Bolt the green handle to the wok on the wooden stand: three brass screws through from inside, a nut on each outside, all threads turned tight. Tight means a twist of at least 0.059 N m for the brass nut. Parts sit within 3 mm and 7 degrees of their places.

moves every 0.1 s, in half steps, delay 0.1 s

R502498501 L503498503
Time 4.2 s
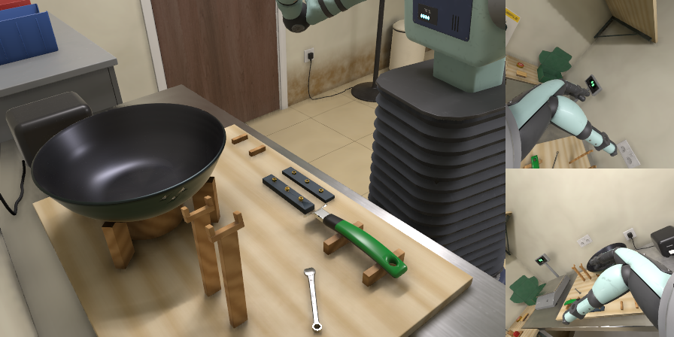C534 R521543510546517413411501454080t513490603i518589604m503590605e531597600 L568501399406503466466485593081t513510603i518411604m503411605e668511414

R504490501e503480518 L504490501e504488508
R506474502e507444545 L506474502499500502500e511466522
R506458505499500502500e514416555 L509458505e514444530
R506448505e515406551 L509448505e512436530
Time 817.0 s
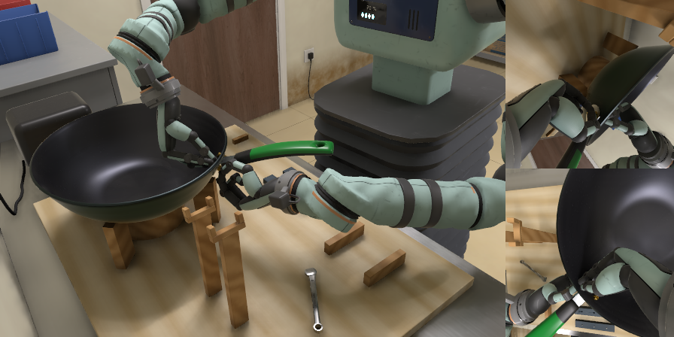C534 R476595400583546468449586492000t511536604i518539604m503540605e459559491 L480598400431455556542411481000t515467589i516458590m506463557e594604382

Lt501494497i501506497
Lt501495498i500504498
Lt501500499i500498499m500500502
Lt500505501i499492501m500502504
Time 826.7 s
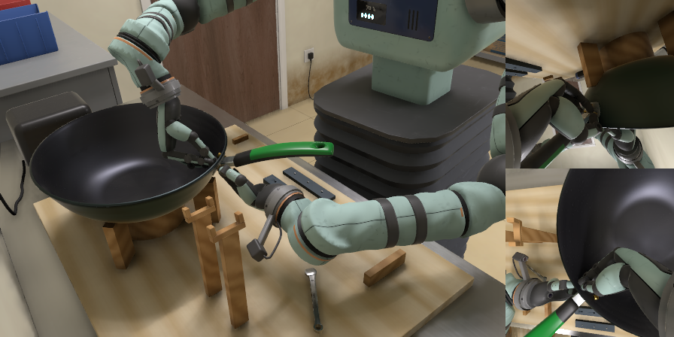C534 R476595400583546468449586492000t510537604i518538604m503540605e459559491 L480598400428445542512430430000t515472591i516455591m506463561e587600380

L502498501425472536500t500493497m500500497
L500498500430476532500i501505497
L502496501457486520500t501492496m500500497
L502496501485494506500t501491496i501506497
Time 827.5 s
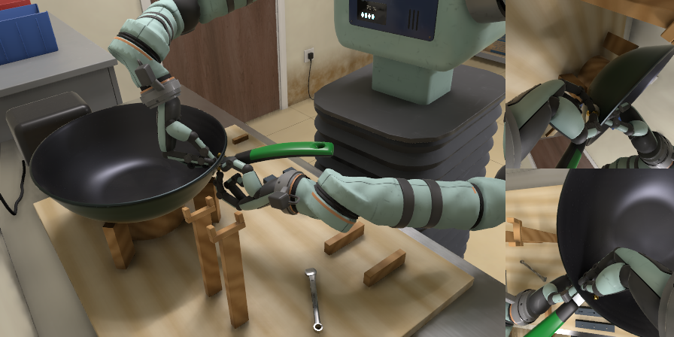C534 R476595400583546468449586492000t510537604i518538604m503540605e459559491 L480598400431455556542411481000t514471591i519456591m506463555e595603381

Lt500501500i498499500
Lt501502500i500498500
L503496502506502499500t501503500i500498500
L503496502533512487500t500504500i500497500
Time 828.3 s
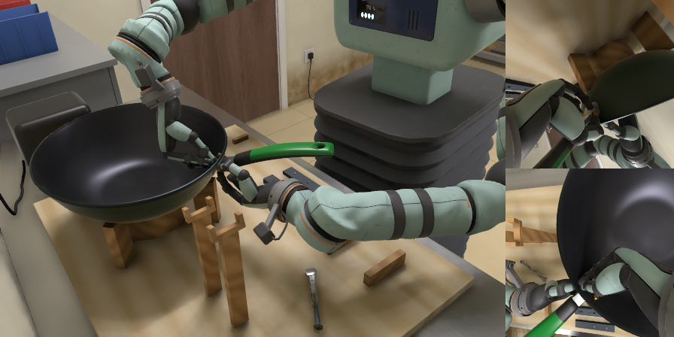C534 R476595400583546468449586492000t510537604i518538604m503540605e459559491 L480598400429446545518424437006t515475591i517450591m506463557e590601380

L503494500565528464500m500500504
L504494501539518479500i499499500
L503494500512506494500
L502496501503500500500
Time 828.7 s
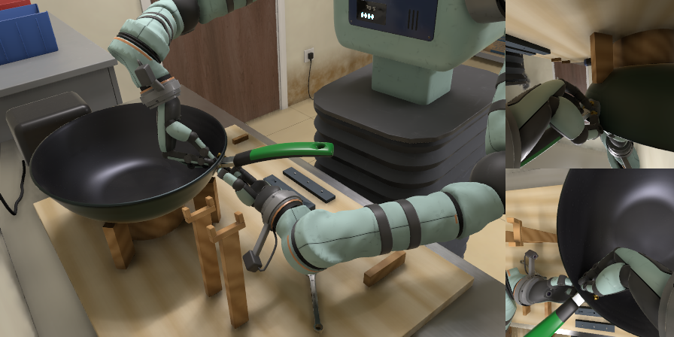C534 R476595400583546468449586492000t510537604i518538604m503540605e459559491 L480597399424446536492453412006t515474591i515448591m506463562e584599380

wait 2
Li499499501
hold
R508500499
hold
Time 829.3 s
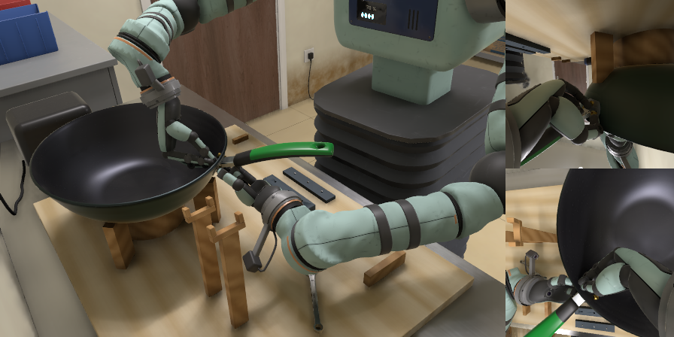C534 R476595400583546468449586492000t510537604i518538604m503540605e459559491 L480597399424446535492453412006t515474591i515448591m506463562e584599380

hold
L503498502t500495500i501504501
hold
Li501505500
Lt500502500i500506500
Lt500502499i500506499
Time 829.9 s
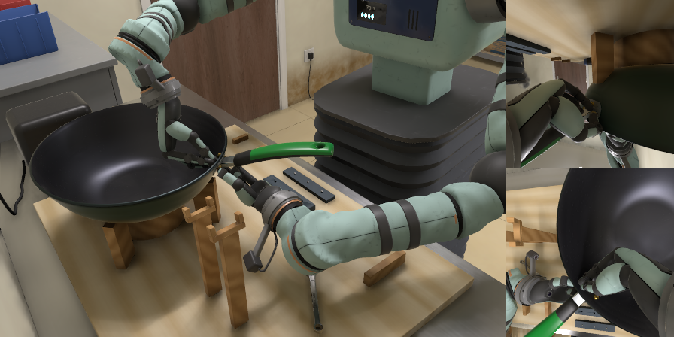C534 R476595400583546468449586492000t510537604i518538604m503540605e459559491 L480598399424446535493453412001t515471591i516452592m506463562e584599380

L503496502495498504500t500500499i500501499
L502496501469488517500t500496498i500503498m500500499e509508504
L502498501443476532500t501494498i501503498m500500498
L503498500431472538500t500495498m500500497
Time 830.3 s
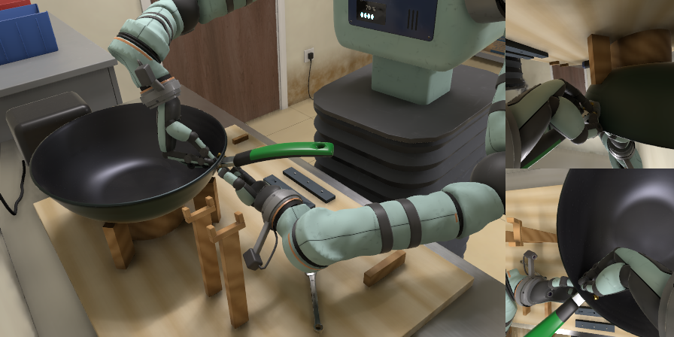C534 R476595400583546468449586492000t510537604i518538604m503540605e459559491 L480598400425446538499444417000t515472590i516455591m506463562e586600380

L503498500426472537500t500494498i501503498
L502498501426472534500i501504498m500500497
L500498500430474532500t500493497i500505497
L502496501457486520500t500492496m500500497
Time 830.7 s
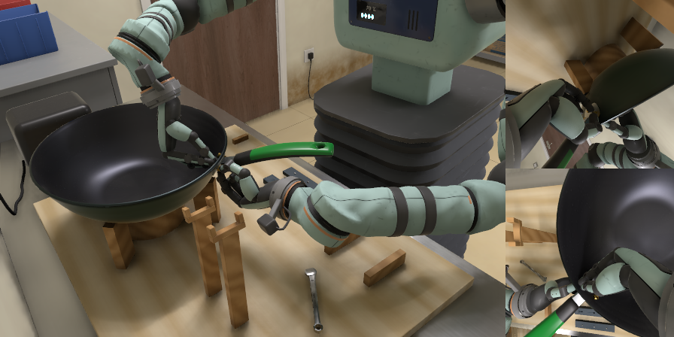C534 R477595400583546468449586492000t510537604i518538604m503540605e459559491 L480598400430450552532414461000t515472591i516455591m506463559e592602381

L503496502485496506500
Lt501491496i502506497m500500498
hold
Lt501492496i501505497m500500499
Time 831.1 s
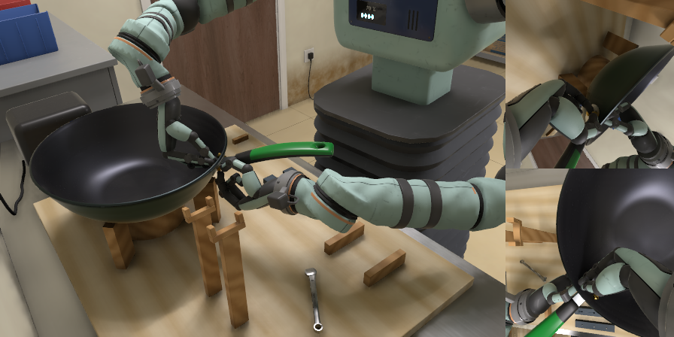C534 R477595400583546468449586492000t510537604i518538604m503540605e459559491 L480598400431455556542411480000t515471591i517455591m506463556e594603381

L502494501t500498499i498502499
Lt500501500i498500500m500500501
Lt500502500i499499500
L503496502506502499500t500503500i499498500
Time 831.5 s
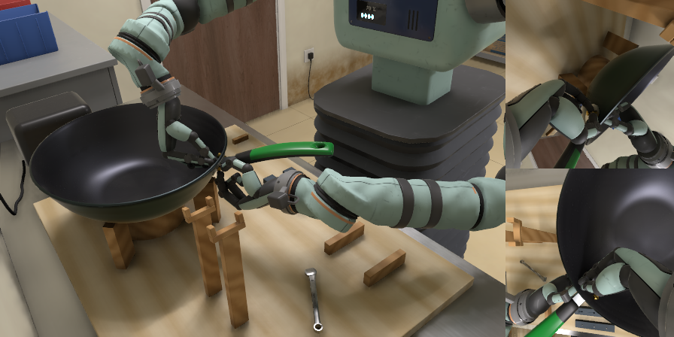C534 R476595400583546468449586492000t510537604i518538604m503540605e459559491 L480598400431455556542411480000t515471591i516455591m506463556e594603381

L503496502533510487500t500504500i499497500
L503496500561520473500i499496500
L504496498571526466500t500501500i499495500m500500502
L503496500572528465500t500499500m500500504
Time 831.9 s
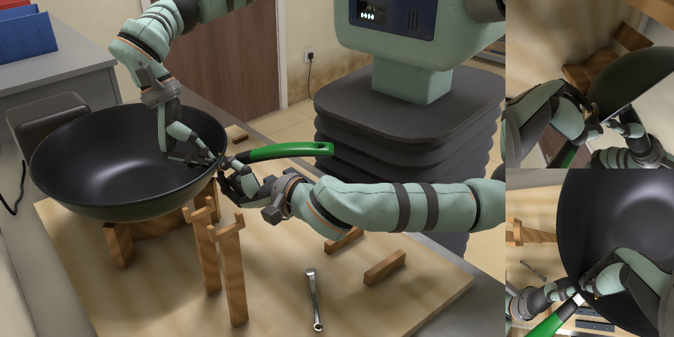C534 R477595400583546468449586492000t510537604i518538604m503540605e459559491 L480598400430448548526418449006t515475590i515451591m506463556e590601380

L504494501571528463500i500497500m500500505
L504494501565528464500
L503496500540518478500
L503496500
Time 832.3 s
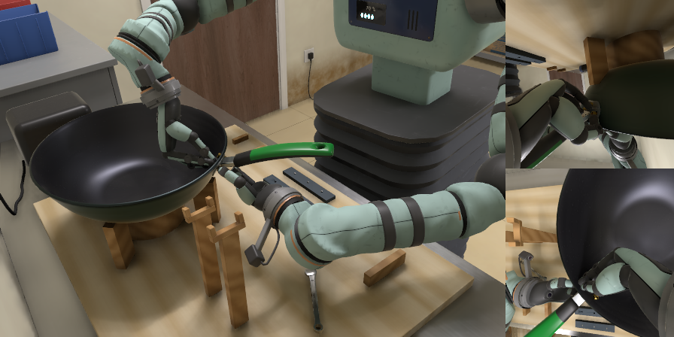C534 R476595400583546468449586492000t510537604i518538604m503540605e459559491 L480598400424446537496448415006t514474590i515448591m506463561e585599379

L504496501502500501500i499499501
hold
Lt500497500i500502501m499500501
L502496501500500500500t500495500i500505500
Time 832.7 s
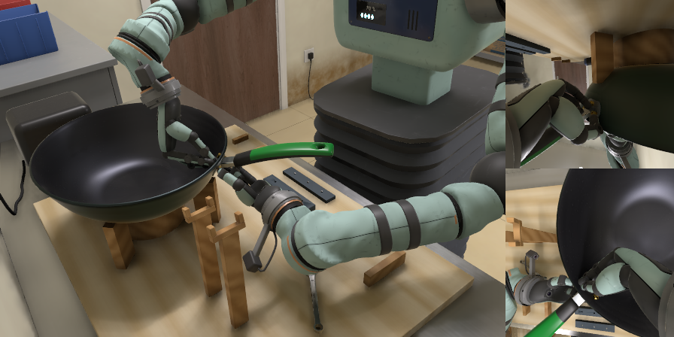C534 R476595400583546468449586492000t510537604i518538604m503540605e459559491 L480597399424446535493453412006t514474590i515447591m506463561e584599380

L503496502i501505500
L503496502i501505500
Lt500502500i501505500
Li500505500
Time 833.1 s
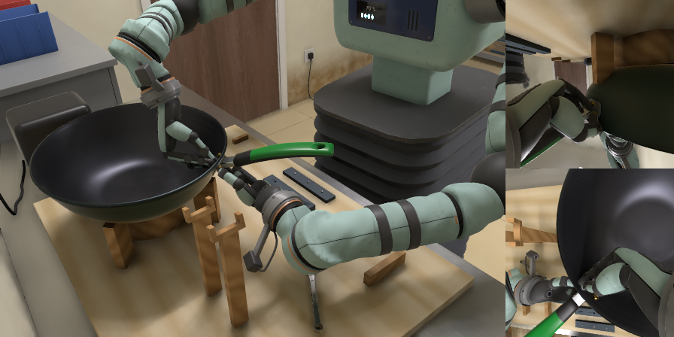C534 R476595400583546468449586492000t510537604i518538604m503540605e459559491 L480598400424446535493453412001t515471591i515451592m505463562e585599380

L502496501495498504500t500501499i500504499
L502498501469488517500t500497499i500502498
L500498500443476532500t501495498i501503497m500500498e521512506
L501498498431472538500t501494498i501503498m500500497
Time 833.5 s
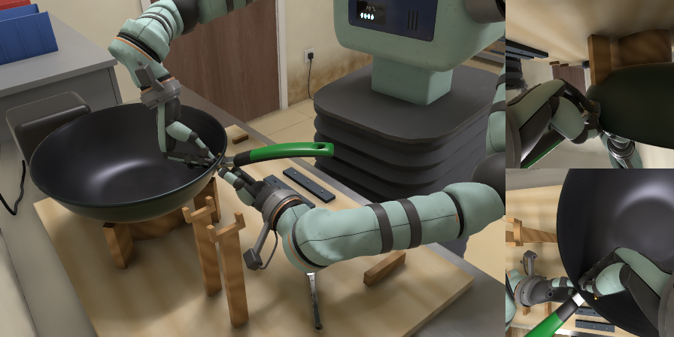C534 R476595400583546468449586492000t510537604i518538604m503540605e459559491 L480598400426445539503439421000t514472590i516455591m505463562e587600380

L503498500429472537500i501504498
L503498500426472534500t500494497m500500497
L503496500430474532500t500493497i500505498
L503496500457484520500m500500497
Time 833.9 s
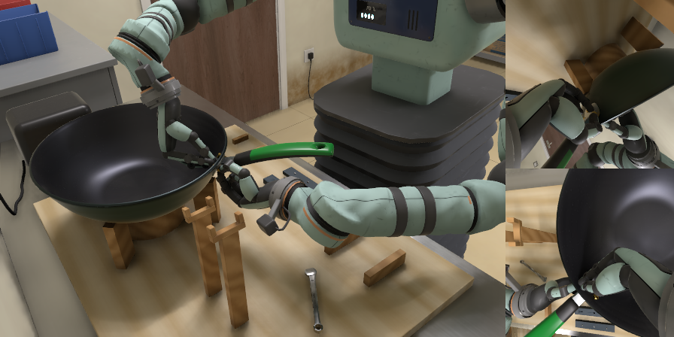C534 R477595400583546468449586492000t510537604i518538604m503540605e459559491 L480598400430450552532414461000t515472591i516455591m505463559e592602380

L502496501485494506500t501492496i501506497
hold
L502496501t501490496i501507496m500500498
Lt501492497i501506497
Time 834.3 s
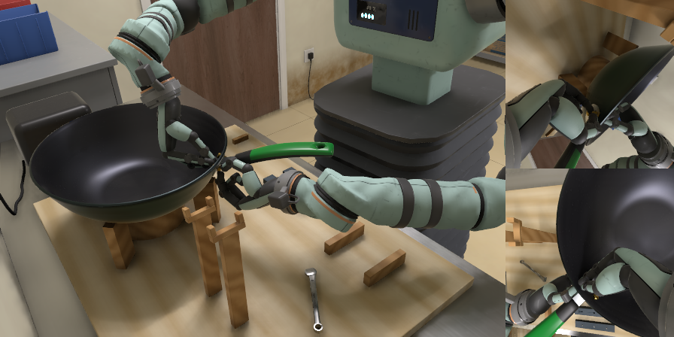C534 R477595400583546468449586492000t510537604i518538604m503540605e459559491 L480598400431455556542411481000t514471591i516455591m505463556e595603380

Lt500497499i500502499m501500500
L502494501t500501500i500499500m500500501
Lt500502500i500498500
L503494502506502499500t500503500i500498500
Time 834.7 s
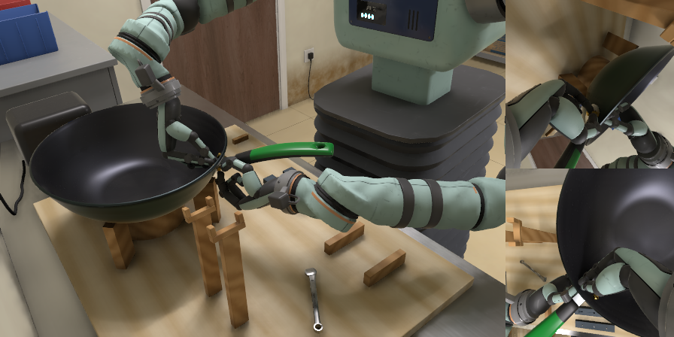C534 R476595400583546468449586492000t510537604i518538604m503540605e459559491 L480598400431455556542411480000t514471591i516455591m505463556e595603380

L503496502533512487500t500504500i499497500
L503498500561522473500t500504500i499496500
L503496500571526466500t500502500i499495501m500500502
L504496501572528465500t501499500
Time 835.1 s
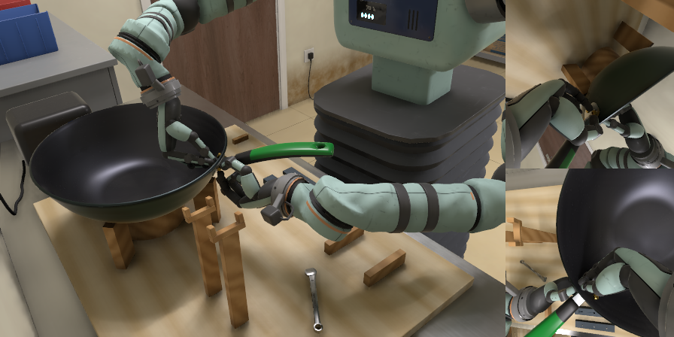C534 R477595400583546468449586492000t510537604i518538604m503540605e459559491 L480598400430449550530415456005t514475591i515451591m505463556e592602380

L504494501571528463500
L503494500565526464500i500499500m500500502e463494509
L503494500540518478500
Li500499500m500500502
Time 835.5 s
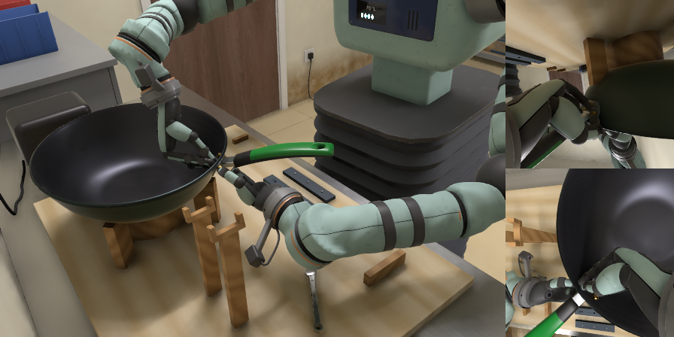C534 R476595400583546468449586492000t510537604i518538604m503540605e459559491 L480598399424446536496448415006t515474591i515448591m505463558e585599380

L503496502502500501500m500500502
hold
Lm500500502
R506498499t503502499i500501500m500501500 Li500499501
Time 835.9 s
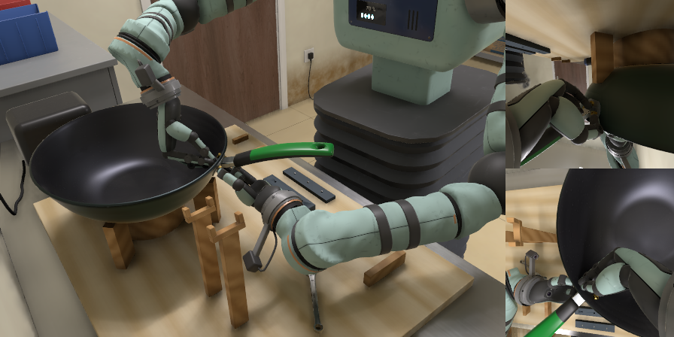C534 R477595400583546468449586492000t510537604i518538604m503540605e459559491 L480597399424446535493453412006t515474591i515448591m505464561e584600381

R504498501t503495500i501509501m500507500
R502498501t502491500i501512501m500511500
R498496503t502491501i501513502
R492496504i501512502m500507501 Li499499500
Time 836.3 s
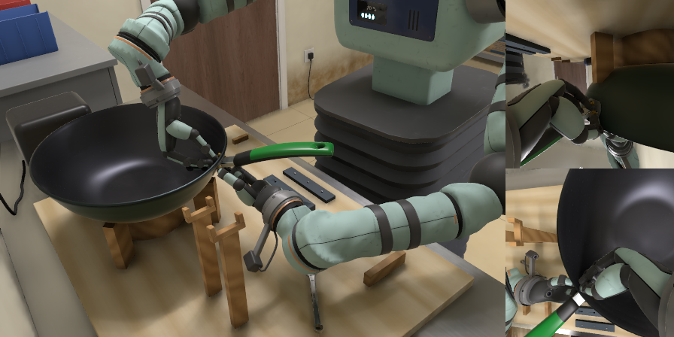C534 R476594400583546468449586492000t511532604i518541603m503547604e459559491 L480597399424446535493453412006t515474591i515447592m505464562e584600381

R488496506i500511502m501504501
Ri499505500m501501500 Li500500499
Ri499501500 Li500501500
R502496501i500499500 Li500501500
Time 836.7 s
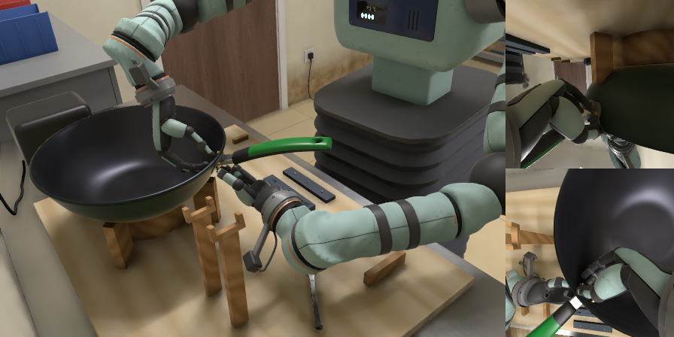C534 R474594401583546468449586492012t512527605i518553605m504552605e459558492 L480597399424446535493453412006t515474591i515447591m505463562e584600381

Lm500500501
Ri500499500
hold
Rt500504500i500497500m500498500
R500496503t500506500i500495500m500496500
R500494503500498500500i500494500
Rt500506500i500494500m500496500
